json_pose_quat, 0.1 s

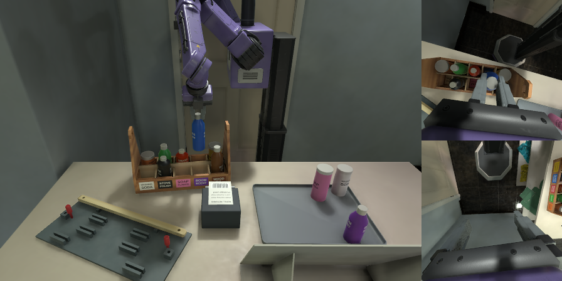R 345 -49 421, 0 0 -100, -13 99 0, 94. L 261 435 266, 4 -43 -90, -100 -9 0, 24. Base. Camera 206 1292 640, 1 -87 -49, -100 -1 -1
{"right": {"position": [0.345, -0.049, 0.421], "rotation": [0.002, -0.067, 0.998, 0.001], "gripper": 0.094}, "left": {"position": [0.261, 0.435, 0.266], "rotation": [0.150, 0.721, -0.657, 0.161], "gripper": 0.024}, "base": [0.000, 0.000, 0.000]}

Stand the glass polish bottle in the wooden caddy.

{"right": {"position": [0.345, -0.048, 0.421]}, "left": {"position": [0.264, 0.414, 0.234], "rotation": [0.152, 0.729, -0.647, 0.165], "gripper": 0.000}}
